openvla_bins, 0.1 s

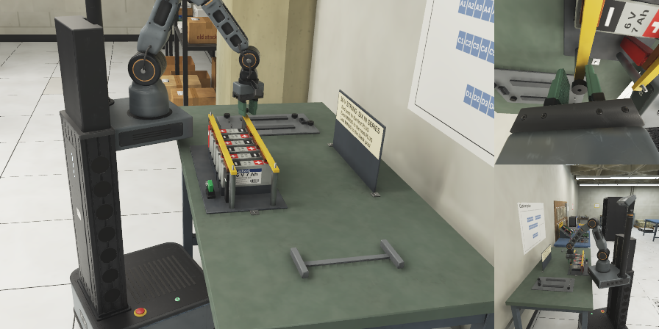R 1 -187 1808, -4 91 42, -88 17 -45, 29. Base. Camera 739, 4 -90 -42

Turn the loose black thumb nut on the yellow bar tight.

124 124 134 128 128 128 77 128 128 128
